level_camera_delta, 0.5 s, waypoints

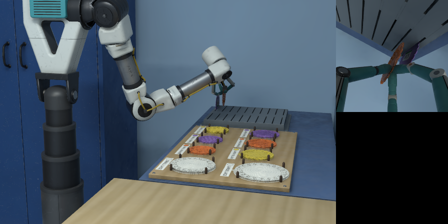R 249 395 2197, 22 61 76, -96 0 29, 0, tips 0 -7 199, 4 4 198, -5 4 198. Base. Camera 1300, 0 22 98, 100 0 0

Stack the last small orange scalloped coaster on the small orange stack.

R473483396494483481510t500513495i483489492m515490493 B500500500
